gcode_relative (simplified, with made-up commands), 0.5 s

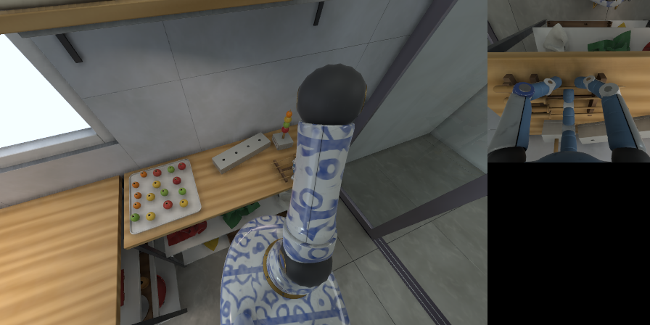R 413 -133 23, 17 8 -98, 24 96 12, 16, tips 0 -22 147, 17 9 147, -6 3 146. Base. Camera 13 144 698, 58 -6 -81, -10 -99 0

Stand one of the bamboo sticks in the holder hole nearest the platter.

G91 G1 X2.2 Y0.8 Z0.8 A0.0 B0.0 C0.0 S0.0
M100 (thumb) 0.0 2.8 -1.1
M100 (index) 0.6 2.4 -0.9
M100 (middle) 0.5 0.8 -0.7
